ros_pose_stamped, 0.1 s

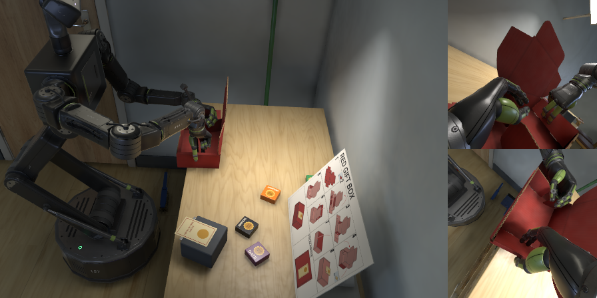R 500 -135 839, 5 -44 -90, 10 90 -44, 38, tips 18 36 125, 24 87 125, 1 91 126, -10 38 59, -21 38 54. L 516 59 849, 0 -99 -14, -96 4 -29, 5, tips 17 -39 123, 24 -58 125, 7 -61 125, -10 -41 65, -22 -40 59. Base. Camera 641 -1244 1888, -2 74 -67, 100 5 2
right_pose: {position: {x: 0.5004, y: -0.1346, z: 0.8395}, orientation: {x: 0.040, y: 0.973, z: -0.225, w: 0.038}}
right_gripper: {position: 0.0382}
right_thumb: {thumb_x: 0.0177, thumb_y: 0.0361, thumb_z: 0.1246}
right_index: {index_x: 0.0240, index_y: 0.0874, index_z: 0.1253}
right_middle: {middle_x: 0.0013, middle_y: 0.0912, middle_z: 0.1262}
right_ring: {ring_x: -0.0098, ring_y: 0.0378, ring_z: 0.0589}
right_little: {little_x: -0.0211, little_y: 0.0380, little_z: 0.0541}
left_pose: {position: {x: 0.5159, y: 0.0591, z: 0.8491}, orientation: {x: 0.447, y: -0.607, z: 0.529, w: 0.390}}
left_gripper: {position: 0.0051}
left_thumb: {thumb_x: 0.0173, thumb_y: -0.0395, thumb_z: 0.1235}
left_index: {index_x: 0.0236, index_y: -0.0585, index_z: 0.1251}
left_middle: {middle_x: 0.0070, middle_y: -0.0607, middle_z: 0.1252}
left_ring: {ring_x: -0.0099, ring_y: -0.0407, ring_z: 0.0648}
left_little: {little_x: -0.0217, little_y: -0.0395, little_z: 0.0588}
base: {forward: 0.0000, left: 0.0000, turn_left: 0.000}

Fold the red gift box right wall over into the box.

right_pose: {position: {x: 0.5016, y: -0.1329, z: 0.8382}, orientation: {x: 0.045, y: 0.959, z: -0.274, w: 0.050}}
right_gripper: {position: 0.0370}
right_thumb: {thumb_x: 0.0179, thumb_y: 0.0361, thumb_z: 0.1248}
right_index: {index_x: 0.0239, index_y: 0.0870, index_z: 0.1253}
right_middle: {middle_x: 0.0035, middle_y: 0.0884, middle_z: 0.1250}
right_ring: {ring_x: -0.0099, ring_y: 0.0378, ring_z: 0.0586}
right_little: {little_x: -0.0204, little_y: 0.0382, little_z: 0.0551}
left_pose: {position: {x: 0.5149, y: 0.0590, z: 0.8406}, orientation: {x: 0.451, y: -0.600, z: 0.528, w: 0.397}}
left_gripper: {position: 0.0081}
left_thumb: {thumb_x: 0.0147, thumb_y: -0.0358, thumb_z: 0.1237}
left_index: {index_x: 0.0236, index_y: -0.0585, index_z: 0.1250}
left_middle: {middle_x: 0.0058, middle_y: -0.0585, middle_z: 0.1247}
left_ring: {ring_x: -0.0099, ring_y: -0.0408, ring_z: 0.0650}
left_little: {little_x: -0.0215, little_y: -0.0395, little_z: 0.0589}
